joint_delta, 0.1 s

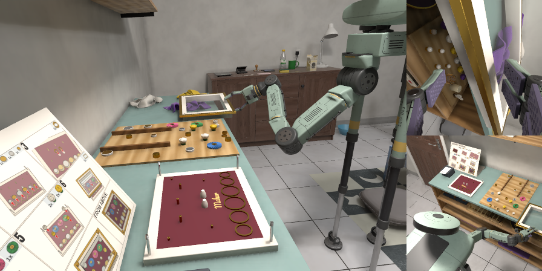R joints -10 48 74 128 2 -96 36, 672 -375 36, 82 -35 -45, 41 -17 89, 72. Torso joints 572. Base. Camera 934 1009 383, -7 -93 -35, -99 9 -5

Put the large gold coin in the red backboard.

R544540402487357426537528 B500500500
